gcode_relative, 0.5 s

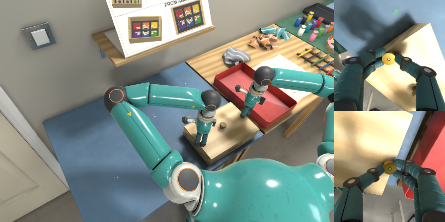R 452 -106 80, 3 -1 -100, 76 -65 3, 15, tips 0 -17 145, 12 17 146, -12 14 146. L 333 123 81, -1 1 -100, 98 -18 -1, 16, tips 0 18 145, 12 -15 146, -12 -16 146. Base. Camera -139 320 862, 62 -8 -78, -8 -100 3

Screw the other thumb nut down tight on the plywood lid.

T1 G91 G1 X0.0 Y0.0 Z0.0 A0.0 B0.0 C0.0 S0.5
T2 G91 G1 X0.5 Y-0.6 Z-0.4 A-0.3 B-0.1 C-20.0 S1.7
